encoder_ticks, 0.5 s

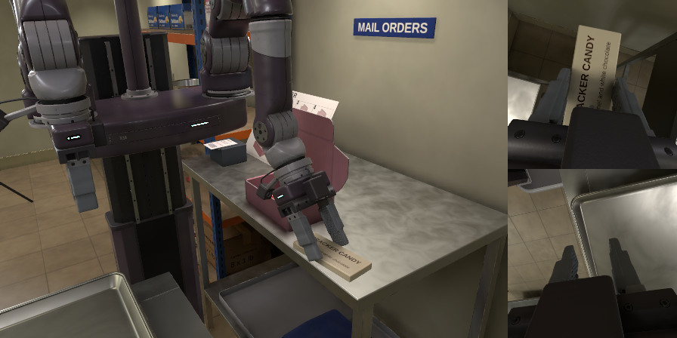R joints 3 -19 60 102 0 37 -93, 332 -202 304, 0 0 -100, 100 0 0, 41. L joints -12 43 21 112 22 -31 -3, 504 141 183, 57 8 -82, 13 -99 0, 54. Torso joints 944. Base. Camera 947 -243 560, -81 45 -37, 50 86 -4
2079,1837,2731,3206,2047,2464,995,41,1915,2534,2290,3318,2295,1693,2012,54,944,0,0,2048

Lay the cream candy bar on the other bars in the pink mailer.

2080,1837,2731,3206,2048,2464,993,41,1682,2556,2285,3306,2471,1686,1998,53,944,0,0,2048
